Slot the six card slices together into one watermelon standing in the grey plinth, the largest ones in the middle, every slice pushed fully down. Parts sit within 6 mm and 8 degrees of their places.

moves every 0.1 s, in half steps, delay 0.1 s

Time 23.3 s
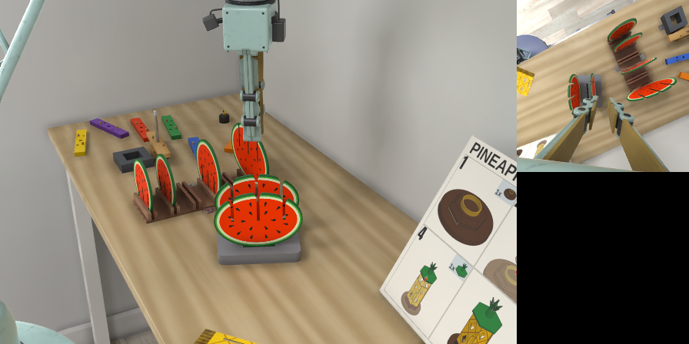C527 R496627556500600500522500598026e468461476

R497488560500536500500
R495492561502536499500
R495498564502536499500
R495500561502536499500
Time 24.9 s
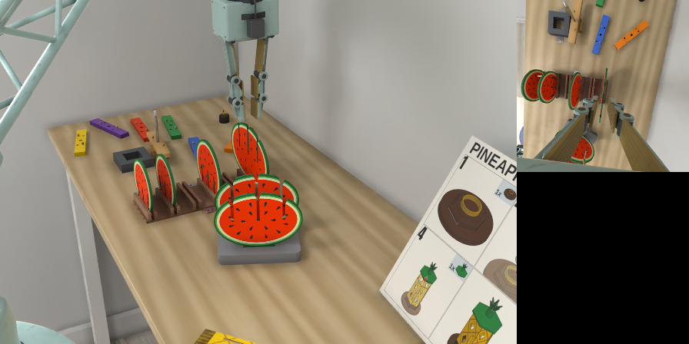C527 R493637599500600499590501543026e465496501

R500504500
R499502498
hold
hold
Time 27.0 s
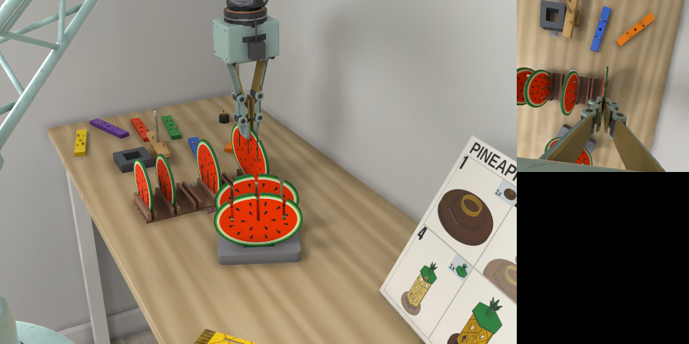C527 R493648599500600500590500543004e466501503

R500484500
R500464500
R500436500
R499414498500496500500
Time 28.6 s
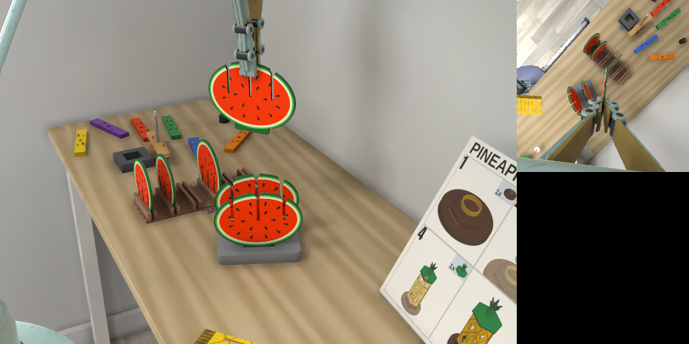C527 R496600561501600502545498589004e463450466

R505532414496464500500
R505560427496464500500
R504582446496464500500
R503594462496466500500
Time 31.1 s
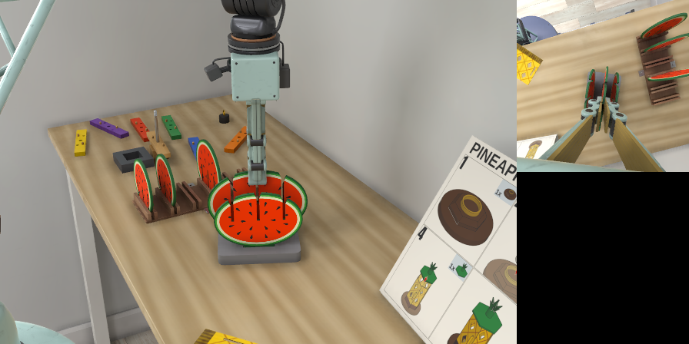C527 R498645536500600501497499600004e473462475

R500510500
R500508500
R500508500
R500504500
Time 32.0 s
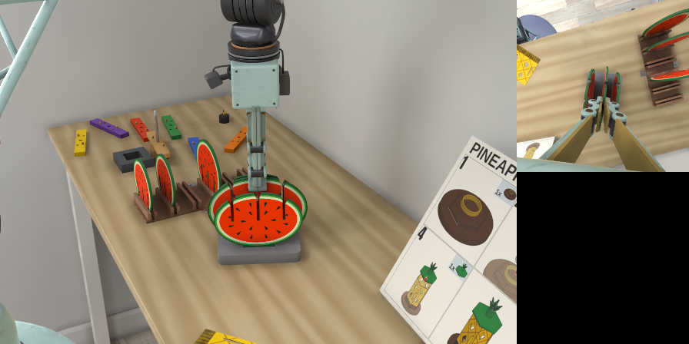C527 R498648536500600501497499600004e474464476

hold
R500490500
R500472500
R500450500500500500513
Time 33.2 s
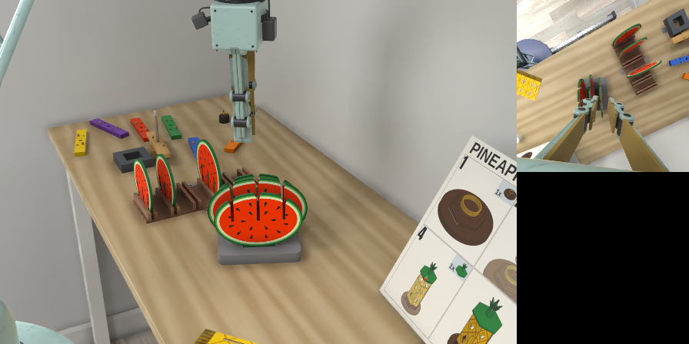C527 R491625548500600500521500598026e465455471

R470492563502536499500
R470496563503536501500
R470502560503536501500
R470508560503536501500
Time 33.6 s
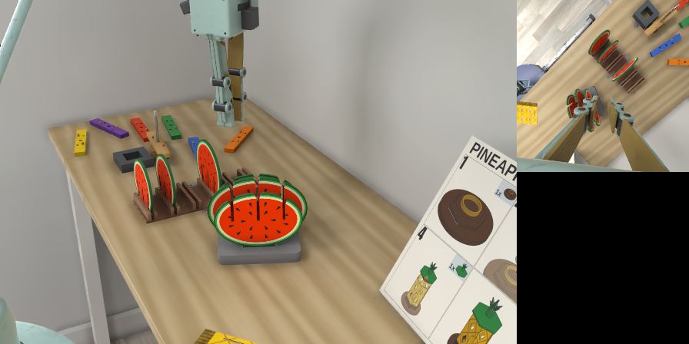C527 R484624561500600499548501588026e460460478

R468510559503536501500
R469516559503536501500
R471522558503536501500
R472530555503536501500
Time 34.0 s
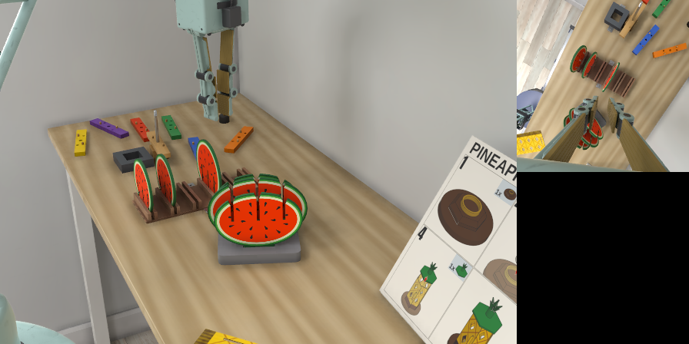C527 R477626575500600499571501571026e456468485

R476538553504536498500
R477546543504532498500
R483554532503524501500
R492550520503514501500
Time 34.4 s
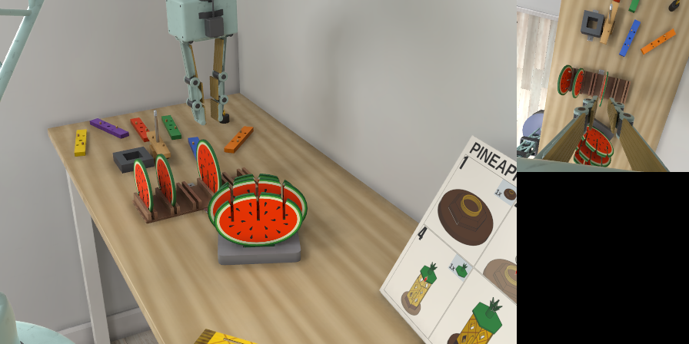C527 R471634586501600499587500549026e453479494

R497534508
R499518498
R502508499
hold
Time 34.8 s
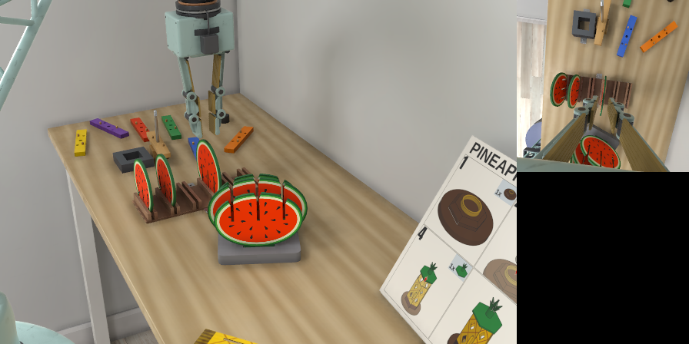C527 R470642588500600499590500543026e452485498

hold
hold
hold
R500512500
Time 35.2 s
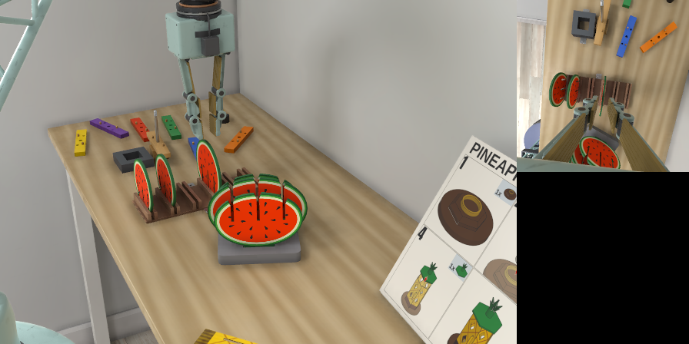C527 R470642588500600500590500544026e453485498

R499524498
R500532500
R500532500
R500530500
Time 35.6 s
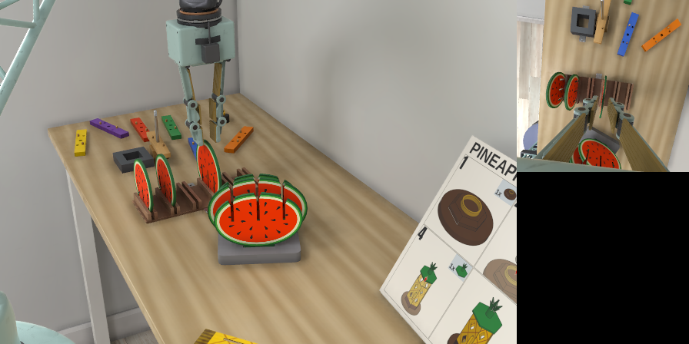C527 R470647588500600499590500544026e453487499

R500522500
R500508500
hold
hold
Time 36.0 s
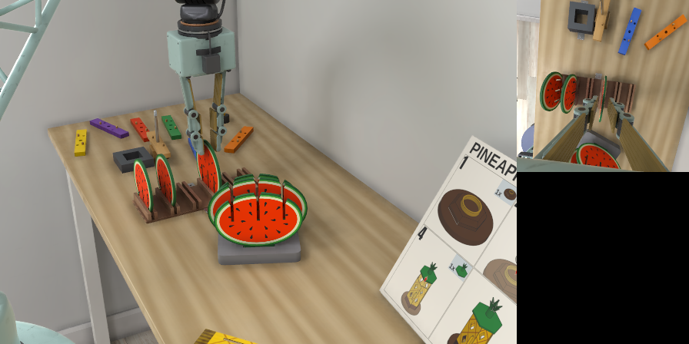C527 R470651588500600500590500544026e453490501

R500500500500500500474
hold
hold
hold
hold
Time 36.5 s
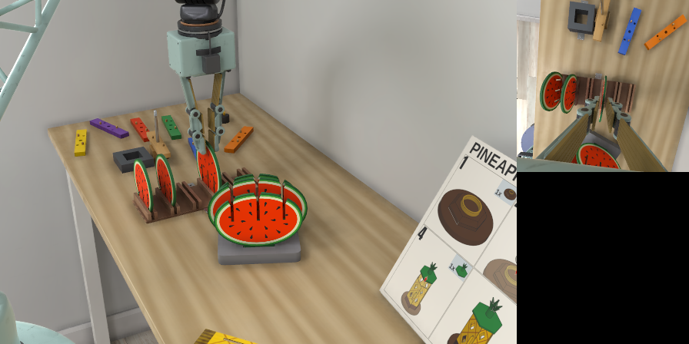C527 R470651588500600500590500544010e453490501

hold
hold
hold
R500490500
R500474500
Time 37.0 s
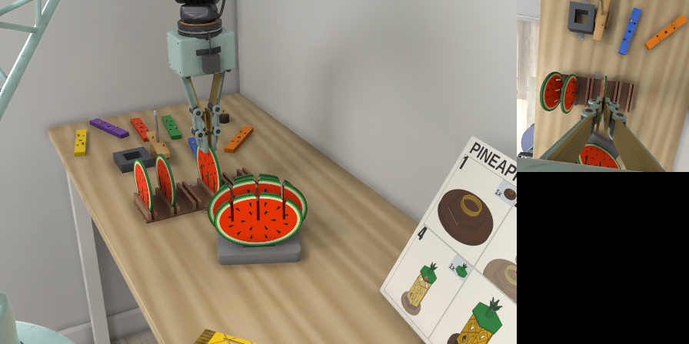C527 R470651588500600500590500544004e453490501

R500448500
R499424498500502500500
R503404492498506501500
R509396482498510501500
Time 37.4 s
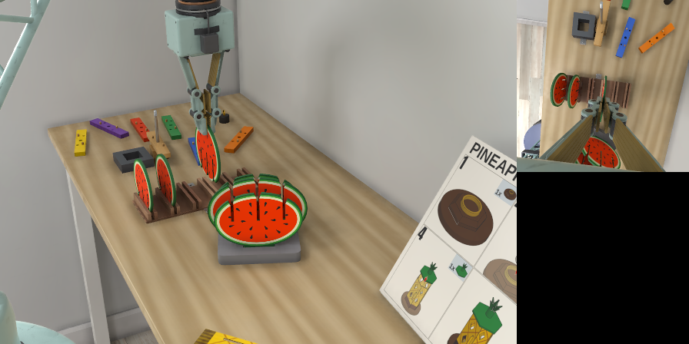C527 R470638588500600501591499542004e452483497

R517398468498514501500
R524406454498518501500
R531416441498520501500
R537430427496518500500
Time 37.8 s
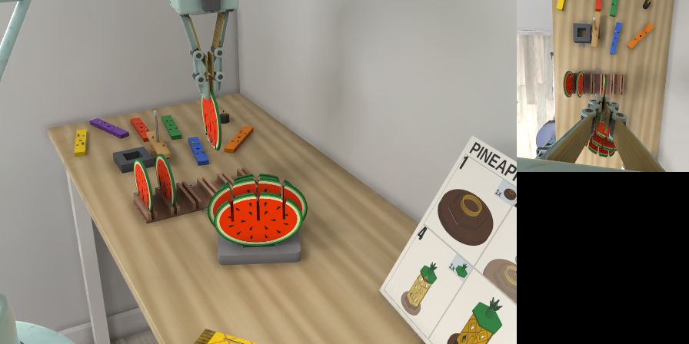C527 R475616580500600502595499531004e453467485

R544450414496518500500
R548472405496518500500
R549488403496518500500
R550498400496518500500
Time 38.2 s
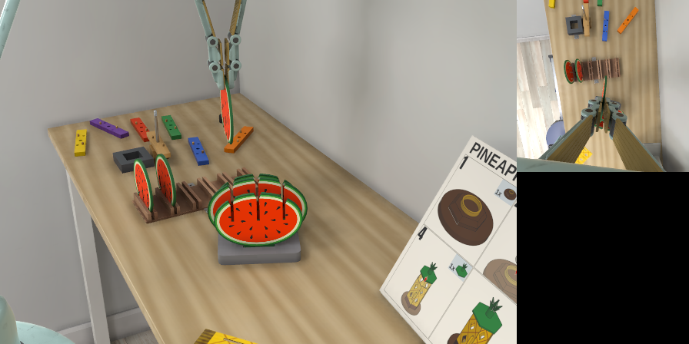C527 R484606561500600502598499518004e457452471

R549504403496518500500
R546506406496516500500
R538508426496512500500
R524512451
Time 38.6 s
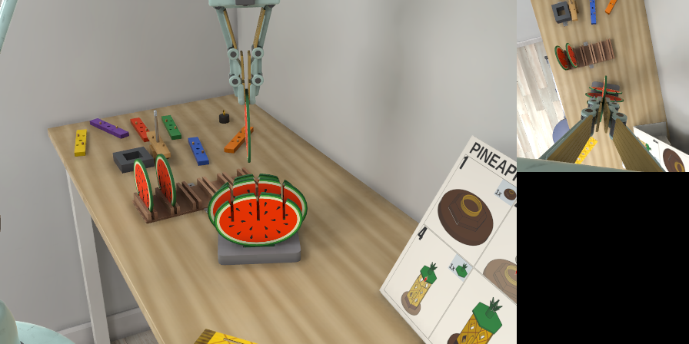C527 R496607539500600502600500504004e464442457

R512516476
R504520491
R502516499
R501510502
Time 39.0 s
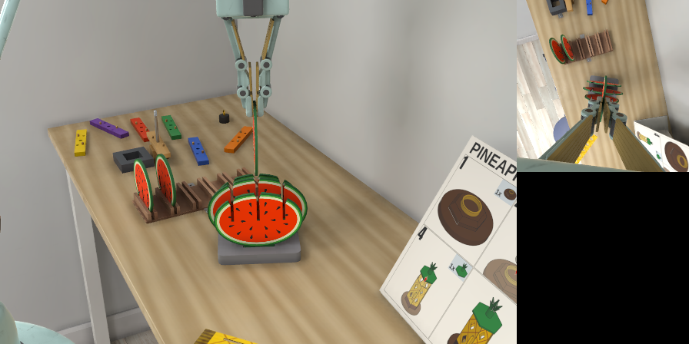C527 R497611536500600500600500504004e466443458

hold
hold
hold
R500508500
R502516499
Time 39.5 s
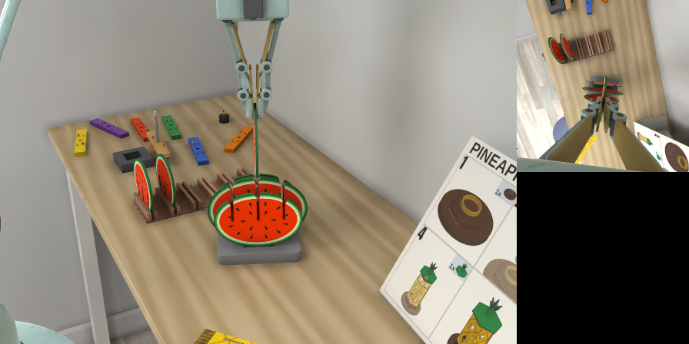C527 R497611536500600500600500504004e466444458

R502528499
R499538498
R500546500
R500546500
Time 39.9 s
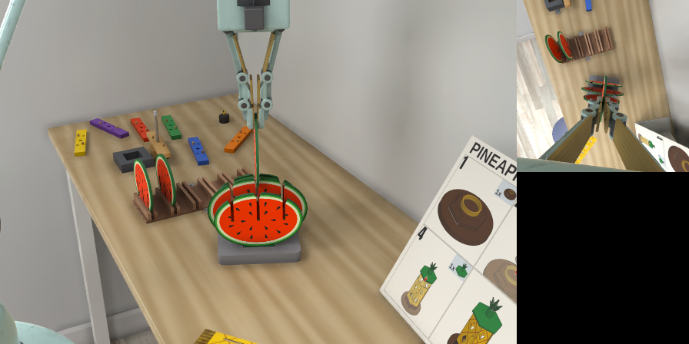C527 R498618536500600500600500504004e468448462

R500542500
R500538500
R499530498
R500522500
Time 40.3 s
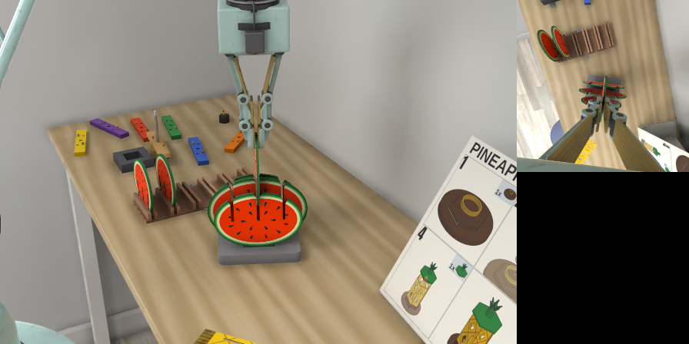C527 R498626536500600500600500504004e469451466

R500510500
hold
hold
R500512500
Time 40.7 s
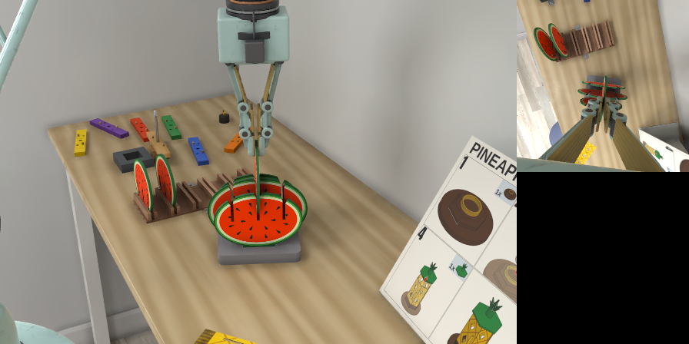C527 R498629536500600500600500504004e470453467

R499524498
R499530498
R500530500
R500532500
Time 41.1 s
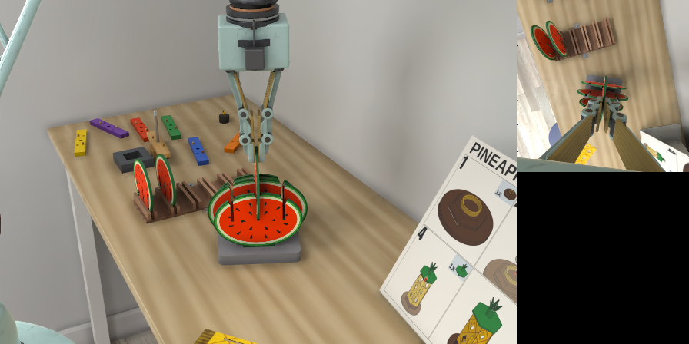C527 R497634535500600500600500504004e471456470

R501534502
R501530502
R501528502
R500518500
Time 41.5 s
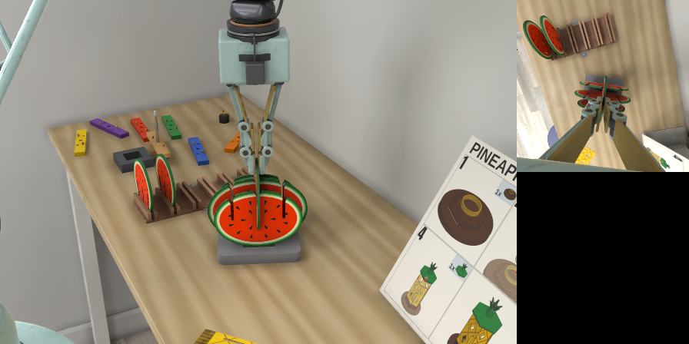C527 R498640536500600500600500504004e472460473

R500508500
hold
hold
R500502500500500500510
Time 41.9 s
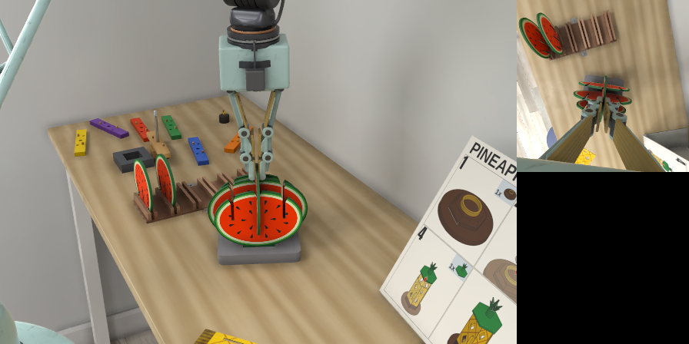C527 R498641536500600500600500504004e472460473

R500502500500500500507
hold
hold
R500492500
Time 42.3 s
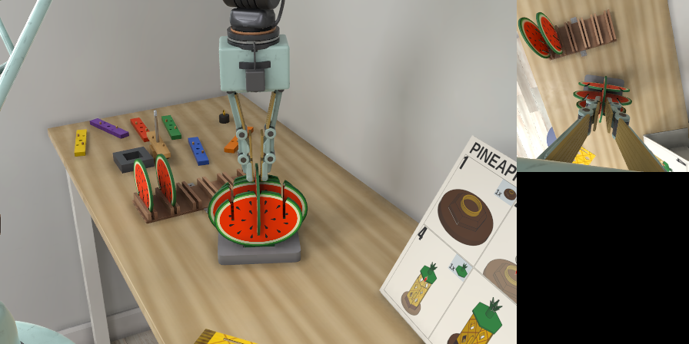C527 R498642536500600500600500504013e472460473

R501480502
R500472500
R500470500
R500478500
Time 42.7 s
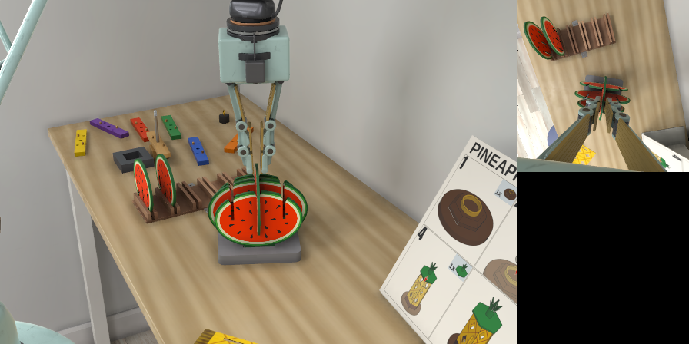C527 R498636536500600500600500504013e471457471

hold
hold
R500500500500500500487
hold
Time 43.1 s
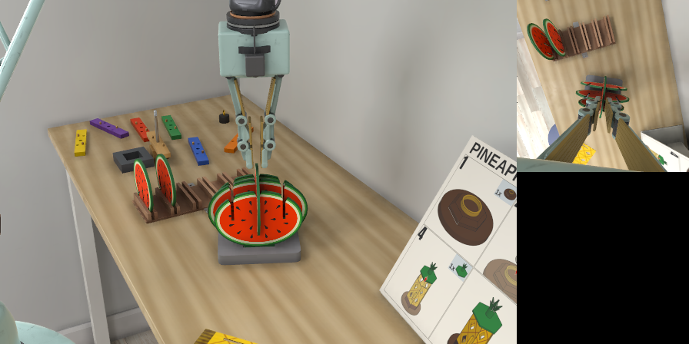C527 R498635536500600500600500504013e471456470

hold
hold
R500502500
R500508500
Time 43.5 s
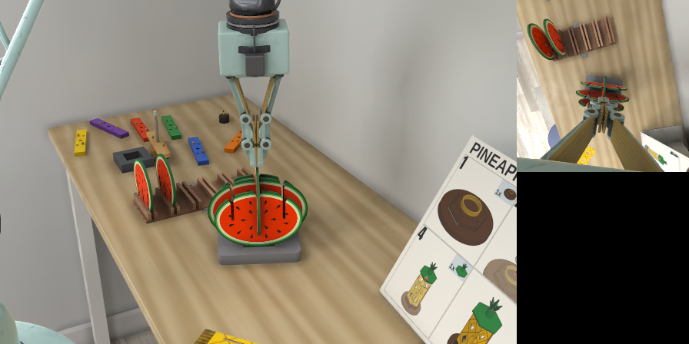C527 R498635536500600500600500504000e471456470

R500516500
R500522500
R500522500
R499528498
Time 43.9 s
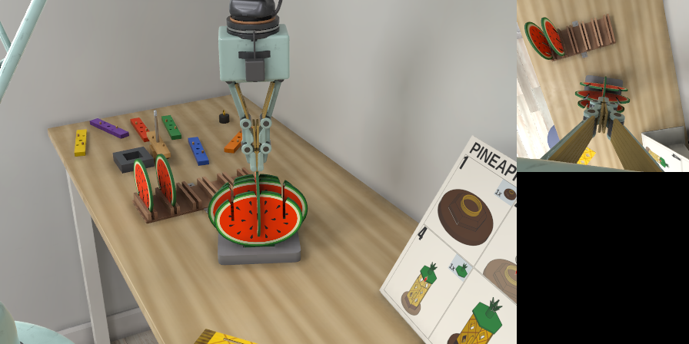C527 R498638536500600500600500504000e471458471

R499532498
R499530498
R500522500
R500514500
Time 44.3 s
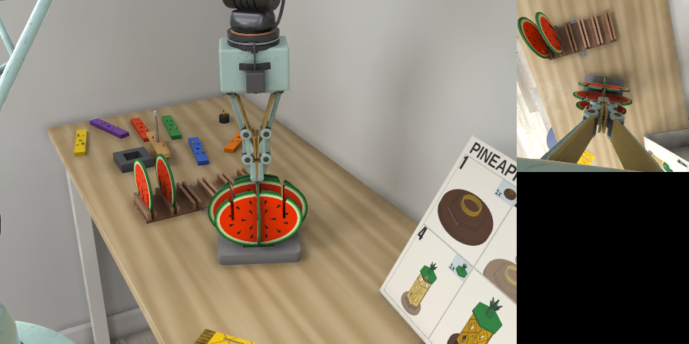C527 R497643536500600500600500504000e472461474

hold
hold
R499498498
R499480498500500500520
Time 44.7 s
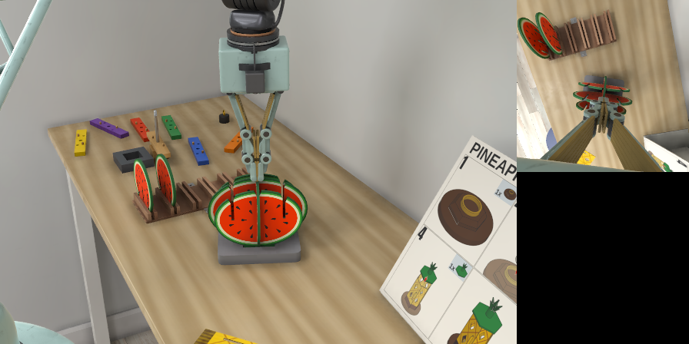C527 R497642536500600500600500504000e472461474

R496464502
R489458510498498501500
R470466529498494501500
R449474549500490500500
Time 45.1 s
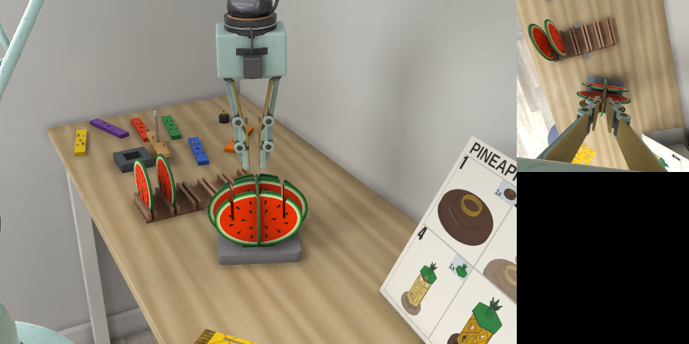C527 R496635537500600500600500505024e470457471

R432480560500486500500
R427488567500484500500
R425492568500482500500
R423496569500482500500
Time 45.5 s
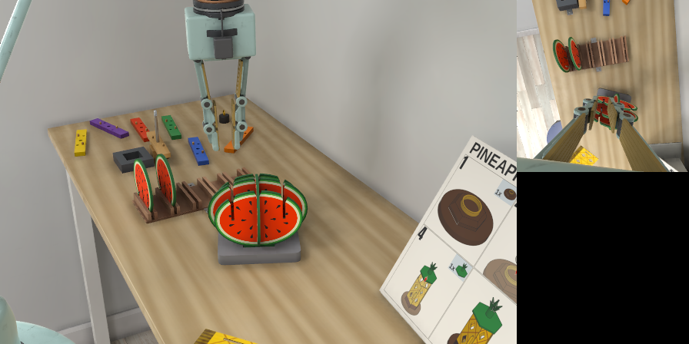C527 R481631551500600500599500516026e460458475

R423502569501482502500
R426506570502482504500
R426510570504482503500
R425518568503482501500
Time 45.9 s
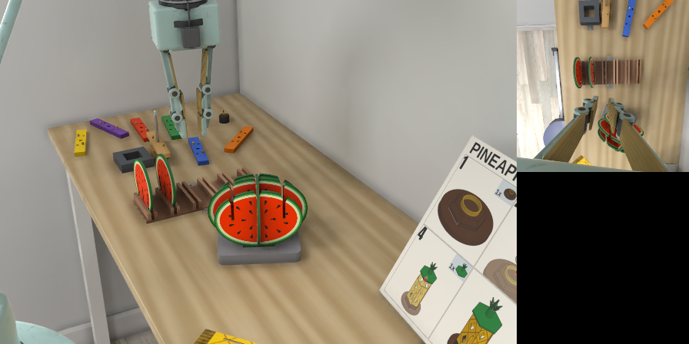C527 R464631566500600499596500530026e450463483

R427528567503482501500
R433538562504484503500
R451546545504490503500
R470546529505494502500
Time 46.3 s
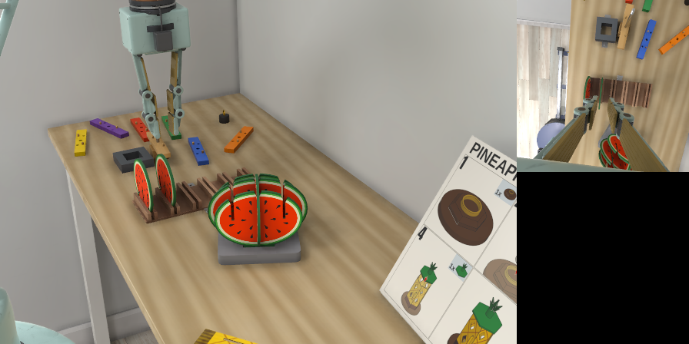C527 R447639580501600498591500542026e438476494

R487536514
R496520502
R502510499
R502506499
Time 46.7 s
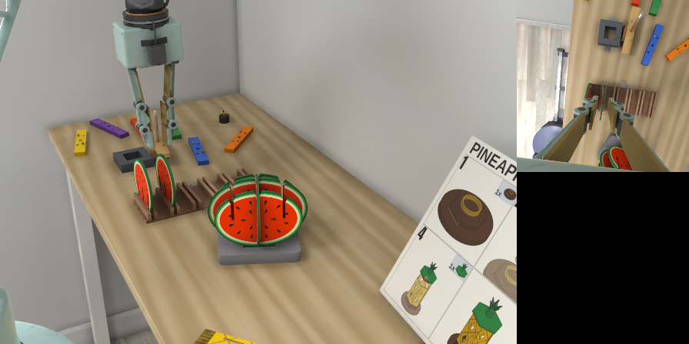C527 R445645582500600500590500543026e438480497

hold
R500500500500500500500
hold
hold
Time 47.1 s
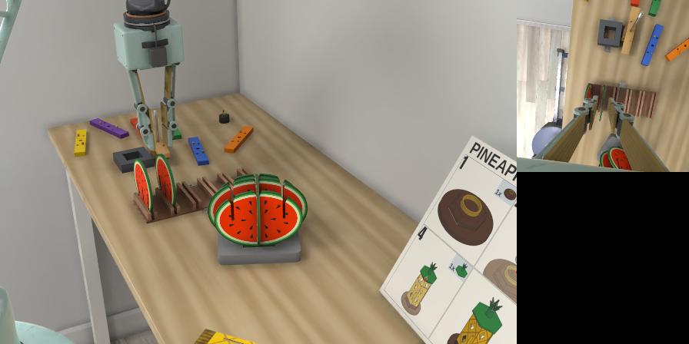C527 R445645582500600500590500543026e438480497

R500512500
R502526499
R502540499
R500546500
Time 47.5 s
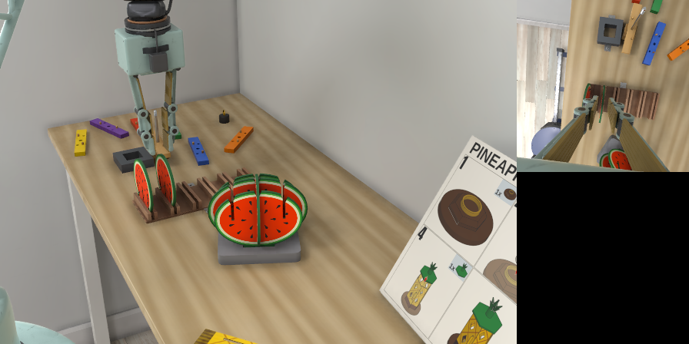C527 R445649582500600500590500543026e438481498

R500546500
R500542500
R500530500
R500522500
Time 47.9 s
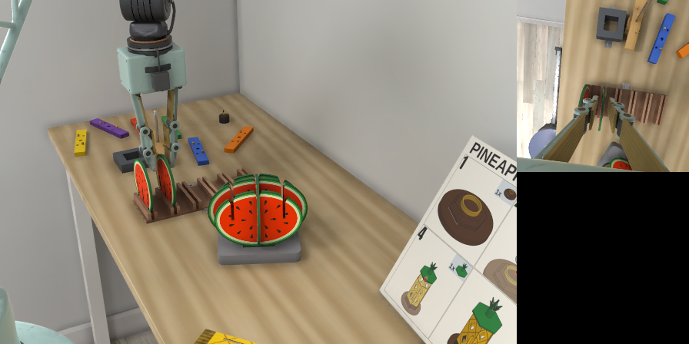C527 R445659582500600500590500543026e438488501

hold
hold
R500498500
R500500500500500500474
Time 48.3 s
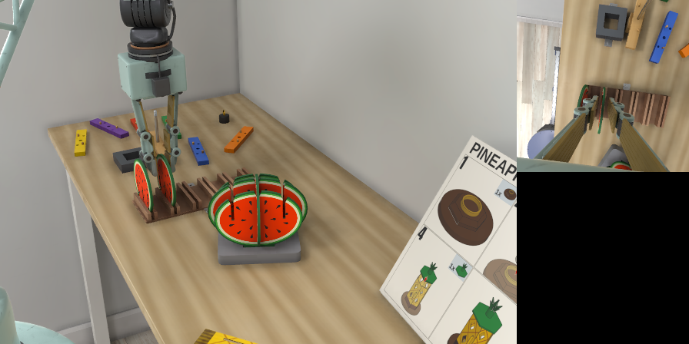C527 R445661582500600500590500543026e438489502

hold
R500500500
hold
hold
hold
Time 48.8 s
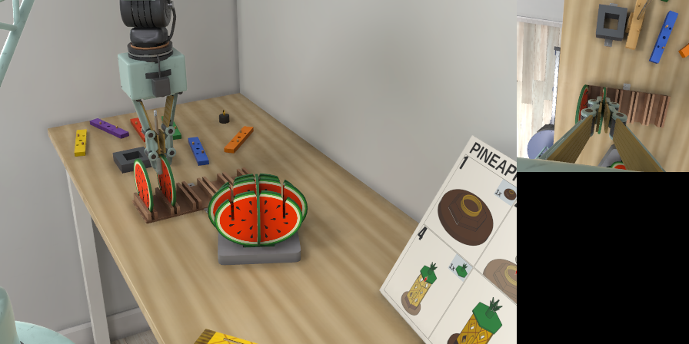C527 R445661582500600500590500543004e438489502

R500498500
R500484500
R500466500
R500442500
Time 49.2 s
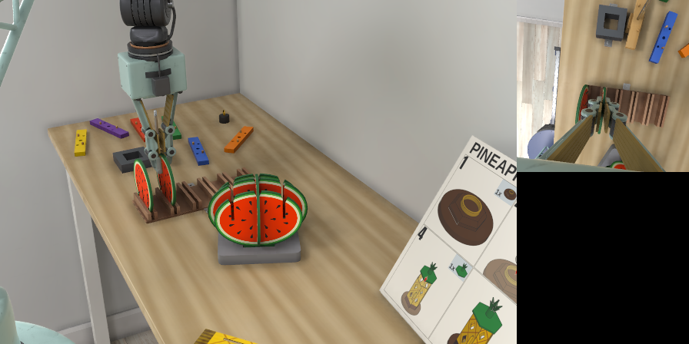C527 R445658582500600500590500543004e438487501

R502424499
R509408495498504501500
R519402488498508501500
R532406479498512501500
